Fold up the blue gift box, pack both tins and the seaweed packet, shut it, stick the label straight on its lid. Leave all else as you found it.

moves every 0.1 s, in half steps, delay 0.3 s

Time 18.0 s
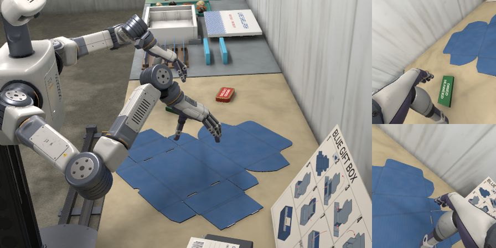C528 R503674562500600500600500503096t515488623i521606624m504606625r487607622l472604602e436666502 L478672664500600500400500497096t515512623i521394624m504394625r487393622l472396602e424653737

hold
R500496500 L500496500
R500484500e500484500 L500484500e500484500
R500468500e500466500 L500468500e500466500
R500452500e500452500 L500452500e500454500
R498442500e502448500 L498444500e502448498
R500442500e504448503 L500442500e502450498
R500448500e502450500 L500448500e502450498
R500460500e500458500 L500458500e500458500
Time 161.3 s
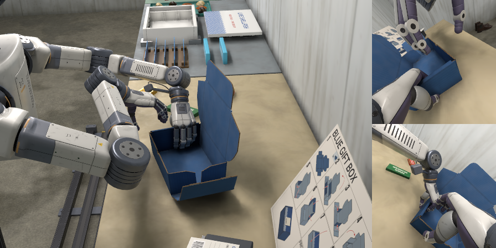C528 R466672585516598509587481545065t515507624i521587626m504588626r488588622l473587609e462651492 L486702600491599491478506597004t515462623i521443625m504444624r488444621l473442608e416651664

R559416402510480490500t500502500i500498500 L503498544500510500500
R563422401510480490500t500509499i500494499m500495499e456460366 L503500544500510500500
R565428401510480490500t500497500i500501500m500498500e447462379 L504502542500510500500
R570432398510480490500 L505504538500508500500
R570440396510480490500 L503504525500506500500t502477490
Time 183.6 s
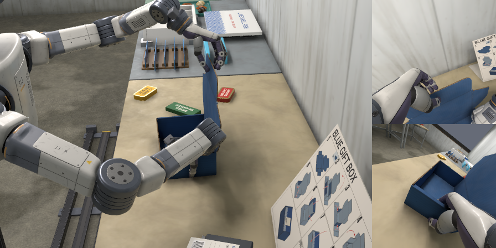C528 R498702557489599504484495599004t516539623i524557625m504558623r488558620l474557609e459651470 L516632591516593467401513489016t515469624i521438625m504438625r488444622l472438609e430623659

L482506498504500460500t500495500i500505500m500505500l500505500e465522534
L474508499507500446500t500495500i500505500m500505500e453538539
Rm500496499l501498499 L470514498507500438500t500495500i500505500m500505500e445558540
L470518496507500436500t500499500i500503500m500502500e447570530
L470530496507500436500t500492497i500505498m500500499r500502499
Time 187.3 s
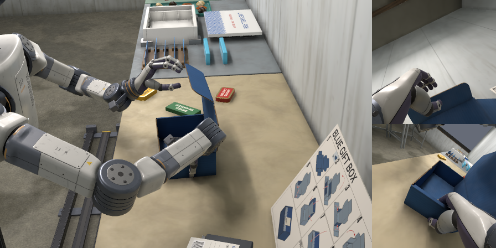C528 R498702557489599504484495599004t517539624i525557625m505558624r488558620l475557609e459652470 L490638588597509476490600499034t515477624i521429625m504428625r487428622l473426609e392670665

Rt501515495i495486495m500499500r500501501l500500499
Rt501510497i498490497l500500499
R502502500t501504499i502495499m500499500l501500500
Rt501500500i503500500m500500499r500500499l500500501
Rt501498499i502502499m500502499r500502499l500502501
Rt500498499i502502499r500500499
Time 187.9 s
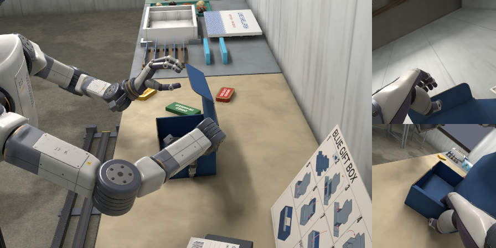C528 R498702557489599504484494599005t516538624i520558625m505558624r488559621l474557608e459652470 L490638588597509476490600499034t515477624i521429625m504428625r487428622l473426609e392670665

Rl500502500
Rt500495500i501504500m500504500r500502500l500506500
R500498500t499494501i500506501m500504501r500505501l499507500
Rt499494501i499504501m499504501l499507500
Rt499496501i498502501r500504501l499504500
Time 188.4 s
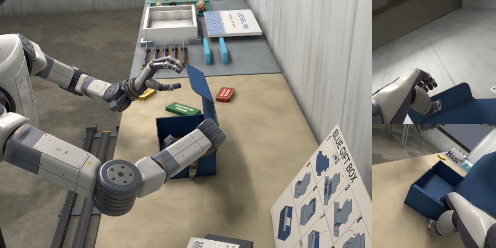C528 R498702557489599504484494599011t517535623i523561624m505561624r488560620l474561609e459652470 L490638588597509476490600499034t515477624i521429625m504428625r487428622l473426609e392670665

Rt499495500i498503500m499504501r500505501l499505500
R500498500t499496500
R500496500498500498500
R498488502498502491500t500497500i500503500m500503500r500503500l500503500
R497482504497504483500t500497500m500503500r500503500l500503500
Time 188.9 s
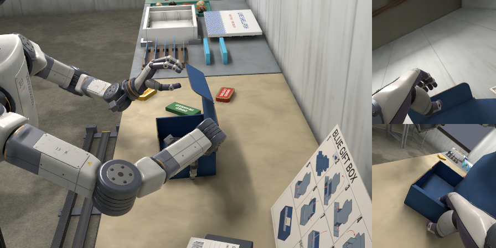C528 R498702557489599504484494599024t515528624i521567625m504566625r488567621l473569609e459652470 L490638588597509476490600499034t515477624i521429625m504428625r487428622l473426609e392670665

R495474503496506479500
R495468503496506481500
R498452502499504485500
R500436500499502494500
R498420489500506498500
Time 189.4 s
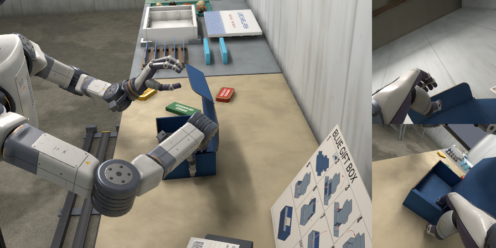C528 R498698558500600501487499599032t515524624i521570625m504571625r488571621l473573609e459650467 L490638588597509476490600499034t515477624i521429625m504428625r487428622l473426609e392670665

R492412478500512500500e501456465
R483426443502530500500e481458425
R474446409504548501500
R465466383506560501500
R462470376506564501500
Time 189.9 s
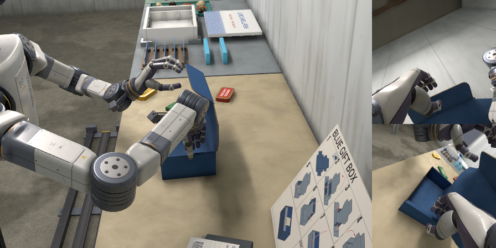C528 R496679553505600501497499600032t515523624i521571625m504571625r488571621l473573609e458640458 L490638588597509476490600499034t515477624i521429625m504428625r487428622l473426609e392670665

R462472376506566501500
R462470378506566501500
R462474378506564501500
R462472376506564501500
R463472380506564501500
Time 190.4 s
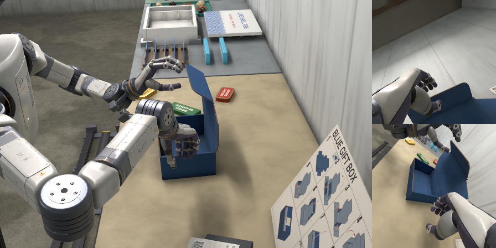C528 R487671523507600503549494587032t515523624i521571625m504571625r488571621l473573609e438634427 L490638588597509476490600499034t515477624i521429625m504428625r487428622l473426609e392670665

R464474386505562503500
R474482417504546503500
R486490448502528502500
R496496479
R501498494500502500500
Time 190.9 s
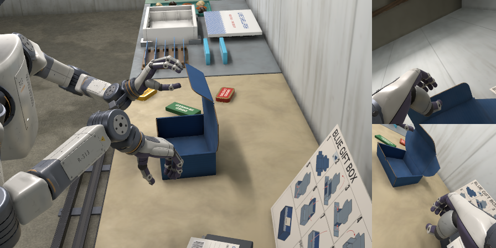C528 R479665497508600504584491554032t515523624i521571625m504571625r488571621l473573609e415626412 L490638588597509476490600499034t515477624i521429625m504428625r487428622l473426609e392670665

R500500500500500500500
hold
hold
B500503498
B501514492
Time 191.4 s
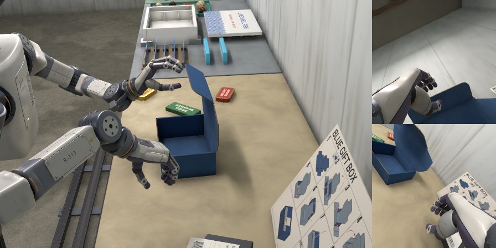C528 R478664493508600504588491547032t515523624i521571625m504571625r488571621l473573609e407622409 L490638588597509476490600499034t515477624i521429625m504428625r487428622l473426609e392670665

B503529482
B505544473
B505552468
B504551469
B502541475
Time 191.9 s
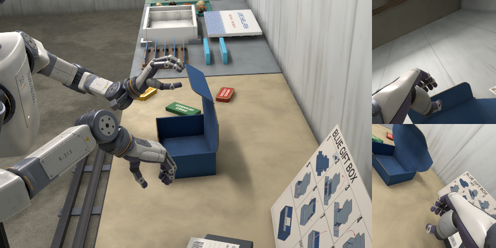C528 R475664497508600504590491543032t515523624i521571625m504571625r488571621l473573609e401622417 L491638591596509472490600500034t515477624i521429625m504428625r487428622l473426609e397670674

B500526484
hold
hold
hold
hold
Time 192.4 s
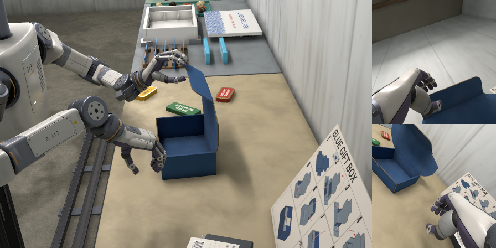C528 R470664508508600503593491536032t515523624i521571625m504571625r488571621l473573609e390622432 L493638601593509465490600500034t515477624i521429625m504428625r487428622l473426609e405670689

hold
hold
hold
hold
L499494496502500502500t500503500i500498500m500498500r500498500l500498500
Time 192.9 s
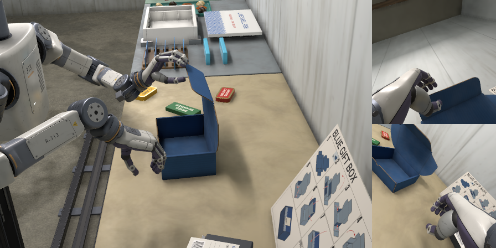C528 R470664507508600503593491536032t515523624i521571625m504571625r488571621l473573609e390622432 L493638600593509465490600500034t515477624i521429625m504428625r487428622l473426609e405670688

L496482489501500504500t500507500i500493500m500494500r500494500l500493500
L491446472504500511500t500507500i500493500m500493500r500493500l500493500
L486412450506500520500t500505500e573466480
L483386435509500526500t500507500i500493500m500493500r500493500l500493500e610438469
L481380433510500531500i500495500m500495500r500495500l500495500e629416457
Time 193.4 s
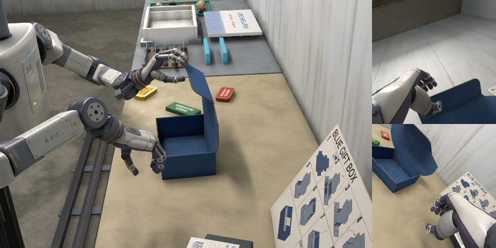C528 R470664507508600503593491536032t515523624i521571625m504571625r488571621l473573609e390622432 L493636598593512465488599501042t515482624i521424625m504424625r487424622l473422609e406670688

L488382449512500531500t500510500i500491500m500491500r500491500l500494500e621398457
L497396477514500531500t500505500i500496500m500496500r500496500
L516442530514502531500t500510500i500491500m500491500r500490500l500492498
L531496576512502531500t500504500i500496500m500496500r500495500l500495499
L543542607510500531500t500509500i500491500m500491500r500491500l500492497
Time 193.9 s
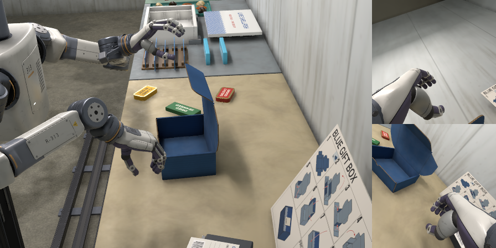C528 R470664507508600503593491536032t515523624i521571625m504571625r488571621l473573609e390622432 L489607585587537468464593510065t515493624i521413625m504413625r487413622l473412609e435649679

L544566613510500531500r500494500e406470591
L543576609510500531500e406468579
L542580605510500531500e413468564
L542582605510500531500
L542584605510500531500
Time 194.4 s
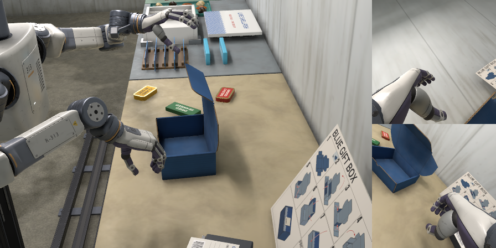C528 R470664507508600503593491536032t515523624i521571625m504571625r488571621l473573609e390622432 L498616608574562472441579519085t515503624i521403626m504403625r487403622l473402606e419638698

L542584605510500529500
L542586605510500529500
L542584603512498531500
L543584601512498531500
L543586601512500531500
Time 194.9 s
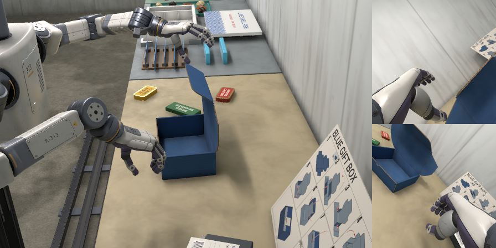C528 R470664507508600503593491536032t515523624i521571625m504571625r488571621l473573609e390622432 L508638634556580479424560525086t515504624i521403626m504403625r487402622l473402606e404632707

L542586603510500529500
L541584600510500529500
L542586603512500529500
L543586601512500531500
L544586603512500531500
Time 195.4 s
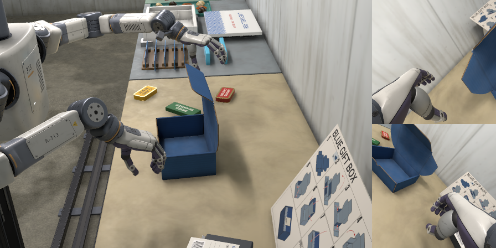C528 R470664507508600503593491536032t515523624i521571625m504571625r488571621l473573609e390622432 L518659660533593487411536529086t515504624i521403626m504403625r487402622l473402606e406631706

L544582603512500529500e567510461
L542580603513500527500
L536564585510498522500
L526548562509498518500
L515526536
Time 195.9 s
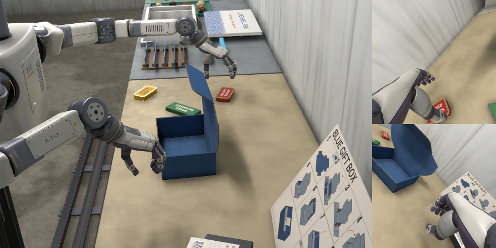C528 R470664507508600503593491536032t515523624i521571625m504571625r488571621l473573609e390622432 L527679683510599495406511532086t515504624i521403626m504403625r487402622l473402606e417634700

L505510515504500503500
hold
hold
hold
L500518500
